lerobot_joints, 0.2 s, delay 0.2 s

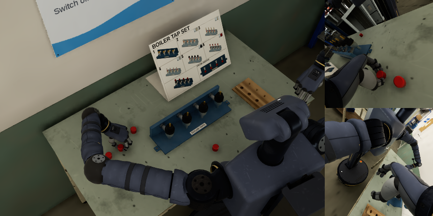R joints 148 96 -109 125 -32 109 124, 230 -330 1092, 0 0 -100, -34 94 0, 53, tips 15 13 124, 24 81 125, 6 81 125, -10 40 66, -22 39 60. L joints 93 55 -115 71 134 -84 -118, 490 356 821, 0 0 -100, 55 84 0, 20, tips 15 -28 124, 24 -63 125, 6 -63 125, -10 -40 63, -21 -39 57. Torso joints 622. Base. Camera -253 512 2139, 53 -25 -81, -43 -90 0
{"right_j1.pos": 148.1, "right_j2.pos": 96.4, "right_j3.pos": -108.7, "right_j4.pos": 124.7, "right_j5.pos": -32.0, "right_j6.pos": 108.7, "right_j7.pos": 123.7, "right_grip.pos": 56, "right_thumb_x.pos": 14.8, "right_thumb_y.pos": 12.5, "right_thumb_z.pos": 123.8, "right_index_x.pos": 23.9, "right_index_y.pos": 80.9, "right_index_z.pos": 125.4, "right_middle_x.pos": 6.2, "right_middle_y.pos": 81.0, "right_middle_z.pos": 125.2, "right_ring_x.pos": -9.9, "right_ring_y.pos": 39.9, "right_ring_z.pos": 66.1, "right_little_x.pos": -21.5, "right_little_y.pos": 39.2, "right_little_z.pos": 59.7, "left_j1.pos": 93.1, "left_j2.pos": 55.4, "left_j3.pos": -115.4, "left_j4.pos": 71.4, "left_j5.pos": 134.3, "left_j6.pos": -84.1, "left_j7.pos": -117.6, "left_grip.pos": 21, "left_thumb_x.pos": 14.6, "left_thumb_y.pos": -28.4, "left_thumb_z.pos": 124.1, "left_index_x.pos": 23.7, "left_index_y.pos": -63.2, "left_index_z.pos": 125.5, "left_middle_x.pos": 5.8, "left_middle_y.pos": -63.0, "left_middle_z.pos": 125.1, "left_ring_x.pos": -9.7, "left_ring_y.pos": -40.0, "left_ring_z.pos": 63.5, "left_little_x.pos": -20.9, "left_little_y.pos": -39.3, "left_little_z.pos": 57.3, "t1.pos": 621.8, "forward.pos": 0.0, "left.pos": 0.0, "turn_left.pos": 0.0}

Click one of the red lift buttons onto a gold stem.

{"right_j1.pos": 148.1, "right_j2.pos": 96.4, "right_j3.pos": -108.7, "right_j4.pos": 124.7, "right_j5.pos": -32.0, "right_j6.pos": 108.7, "right_j7.pos": 123.6, "right_grip.pos": 56, "right_thumb_x.pos": 14.9, "right_thumb_y.pos": 12.7, "right_thumb_z.pos": 123.9, "right_index_x.pos": 24.4, "right_index_y.pos": 81.2, "right_index_z.pos": 125.3, "right_middle_x.pos": 6.2, "right_middle_y.pos": 81.4, "right_middle_z.pos": 125.1, "right_ring_x.pos": -9.9, "right_ring_y.pos": 39.8, "right_ring_z.pos": 66.0, "right_little_x.pos": -21.3, "right_little_y.pos": 39.3, "right_little_z.pos": 59.8, "left_j1.pos": 97.7, "left_j2.pos": 56.8, "left_j3.pos": -114.3, "left_j4.pos": 76.6, "left_j5.pos": 134.1, "left_j6.pos": -85.9, "left_j7.pos": -112.0, "left_grip.pos": 5, "left_thumb_x.pos": 17.9, "left_thumb_y.pos": -56.6, "left_thumb_z.pos": 113.7, "left_index_x.pos": 21.5, "left_index_y.pos": -48.2, "left_index_z.pos": 120.4, "left_middle_x.pos": 5.2, "left_middle_y.pos": -51.0, "left_middle_z.pos": 119.1, "left_ring_x.pos": -9.6, "left_ring_y.pos": -39.9, "left_ring_z.pos": 58.9, "left_little_x.pos": -20.0, "left_little_y.pos": -39.3, "left_little_z.pos": 54.5, "t1.pos": 621.8, "forward.pos": 0.0, "left.pos": -0.1, "turn_left.pos": 0.0}
